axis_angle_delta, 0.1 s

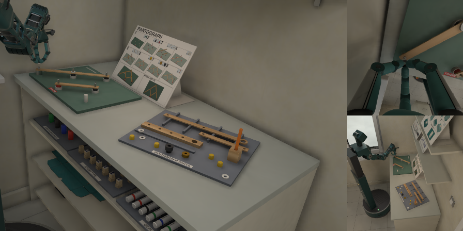R 633 205 866, 0 0 -100, -72 -70 0, 7, tips 0 -13 152, 10 6 151, -10 6 151. Base. Camera -748 -718 1393, 89 16 -43, 23 -97 12

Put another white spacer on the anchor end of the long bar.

position: 0.0 0.0 -0.2; gripper: 0.0; thumb: 0.0 0.3 -0.2; index: -0.4 -0.2 -0.2; middle: 0.4 -0.2 -0.2
base: 0.0 0.0 0.0
